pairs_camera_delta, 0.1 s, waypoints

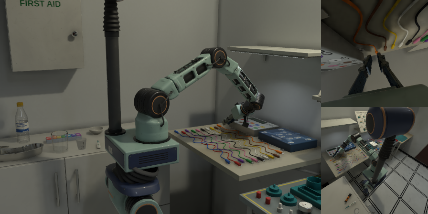R 374 83 1880, -34 39 85, -90 11 -41, 21. Base. Camera 555, 0 -97 -23

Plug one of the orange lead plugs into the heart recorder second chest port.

position x=-15 y=+1 z=+20 rotation rx=+0.0 ry=-0.1 rz=-0.4 | base forward=+0 left=+0 turn_left=+0.0
